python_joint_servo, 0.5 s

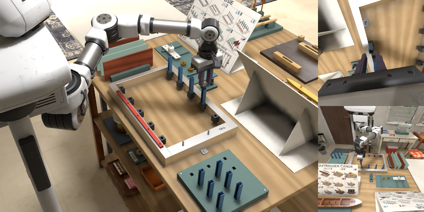R joints -50 103 92 88 77 89 53, 799 56 155, 0 0 -100, -100 1 0, 24. Torso joints 617. Base. Camera 87 -824 992, 38 66 -65, 86 -50 0
arm.servo_j([-0.876, 1.803, 1.604, 1.534, 1.341, 1.546, 0.926])
arm.gripper.move(0.024)
torso.move(0.617)
base.move(0.000, 0.000, 0.000)

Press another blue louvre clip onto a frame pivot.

arm.servo_j([-0.808, 1.834, 1.519, 1.724, 1.306, 1.584, 1.125])
arm.gripper.move(0.029)
